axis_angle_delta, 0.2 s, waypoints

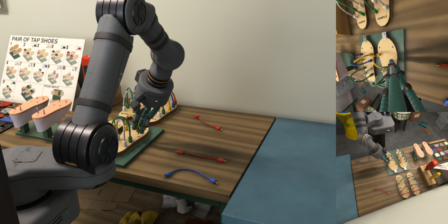R 534 -20 69, 18 47 -86, 62 -74 -27, 14. Base. Camera -460 -629 598, 82 42 -39, 43 -90 -6

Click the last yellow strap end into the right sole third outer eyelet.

position: 0.0 0.0 -0.2; rotation: 0.97 0.26 0.00 0.7; gripper: 0.0
base: 0.0 0.0 0.0
